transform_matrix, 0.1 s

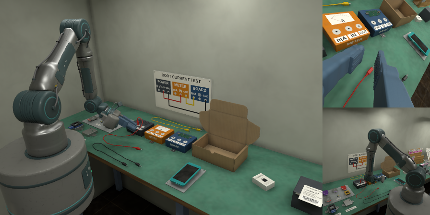R 373 298 979, 80 -22 -56, -15 -97 17, 25. Base. Camera 387 -937 1606, 10 92 -39, 99 -13 -6
matrix: 0.585 -0.148 0.797 0.373 0.053 -0.974 -0.220 0.298 0.809 0.171 -0.562 0.979; gripper: 0.025
base: 0.000 0.000 0.000

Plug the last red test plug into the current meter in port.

matrix: 0.584 -0.147 0.798 0.373 0.053 -0.974 -0.218 0.297 0.810 0.170 -0.561 0.979
base: -0.037 0.040 -0.106
